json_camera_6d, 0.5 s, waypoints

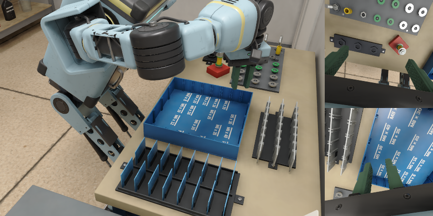R 223 -69 882, -1 80 60, -98 11 -17, 26. L 294 -387 1160, -1 80 60, -34 57 -75, 110. Base. Camera 631, 0 -80 -60
{"right": {"position": [0.223, -0.069, 0.882], "rotation": [0.198, 0.591, -0.782, -0.980, 0.110, -0.165], "gripper": 0.026}, "left": {"position": [0.294, -0.387, 1.160], "rotation": [0.939, 0.214, -0.269, -0.343, 0.565, -0.750], "gripper": 0.110}, "base": [0.000, 0.000, 0.000]}

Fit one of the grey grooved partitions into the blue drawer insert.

{"right": {"position": [0.310, 0.007, 0.908], "rotation": [-0.352, 0.555, -0.754, -0.936, -0.216, 0.278], "gripper": 0.026}, "left": {"position": [0.294, -0.386, 1.160], "rotation": [0.939, 0.214, -0.269, -0.343, 0.565, -0.750], "gripper": 0.110}, "base": [0.000, 0.000, 0.000]}
